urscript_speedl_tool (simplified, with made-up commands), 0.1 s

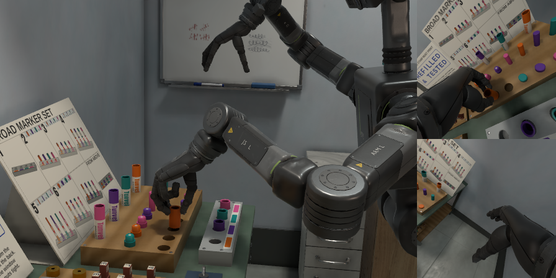R 57 188 1593, 0 100 0, -100 0 8, 96, tips 15 -12 123, 21 106 124, 4 106 125, -13 107 122, -28 104 102. L -61 432 1103, 0 100 0, 99 0 -13, 16, tips 15 -30 124, 24 -61 125, 6 -61 125, -9 -40 60, -21 -40 55. Base. Camera 481, 1 24 97, 100 -3 0

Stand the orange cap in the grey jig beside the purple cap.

right: speedl(in_tool([0.000, 0.000, 0.000, 0.00, 0.00, 0.00]), a=5)
right: rq_move(0)
right: set_thumb([0.000, 0.000, 0.000])
right: set_index([0.000, 0.000, 0.000])
right: set_middle([0.000, 0.000, 0.000])
right: set_ring([0.000, 0.000, 0.000])
right: set_little([0.000, 0.000, 0.000])
left: speedl(in_tool([-0.035, 0.157, -0.013, 0.00, 0.00, 0.00]), a=5)
left: rq_move(250)
left: set_thumb([0.000, 0.000, 0.000])
left: set_index([0.000, 0.000, 0.000])
left: set_middle([0.000, 0.000, 0.000])
left: set_ring([0.000, 0.000, 0.000])
left: set_little([0.000, 0.000, 0.000])
set_base([0.000, 0.000, 0.00])
